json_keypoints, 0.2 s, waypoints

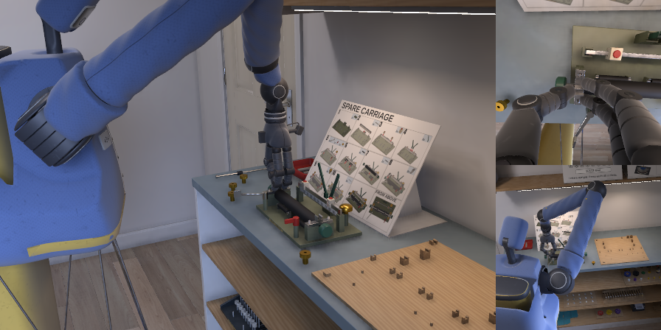R 609 -11 79, 0 0 -100, 20 -98 0, 7, tips 0 -16 176, 15 14 177, -15 14 178. Base. Camera 323 -1454 597, 13 94 -30, 99 -15 -5
{"arm": {"points": [608.6, -11.7, 199.2, 606.1, 2.3, 79.3, 611.7, -24.5, 79.2], "thumb": [0.0, -16.3, 176.5], "index": [15.2, 13.6, 177.5], "middle": [-15.2, 13.7, 178.3]}, "base": [0.0, 0.0, 0.000]}

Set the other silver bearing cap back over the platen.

{"arm": {"points": [608.4, -11.8, 198.7, 606.7, -1.4, 78.8, 610.8, -21.0, 78.7], "thumb": [0.0, -13.4, 175.6], "index": [15.2, 12.6, 177.2], "middle": [-15.2, 12.0, 177.7]}}
